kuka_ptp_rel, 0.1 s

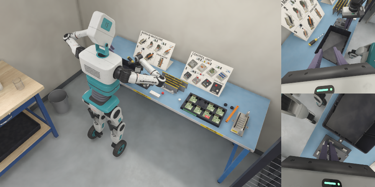R joints 62 43 -70 124 -106 102 -39, 356 -158 60, 0 0 -100, 90 43 0, 8. L joints 67 70 -41 139 -82 79 13, 366 159 251, 33 -47 -82, -82 -57 0, 48. Torso joints 404. Base. Camera -896 -994 1505, 57 36 -74, 57 -82 4

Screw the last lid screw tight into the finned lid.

R: PTP_REL {A1 0.03, A2 -0.13, A3 0.08, A4 -0.35, A5 0.03, A6 0.05, A7 10.78}
R: GRIP(0.0)
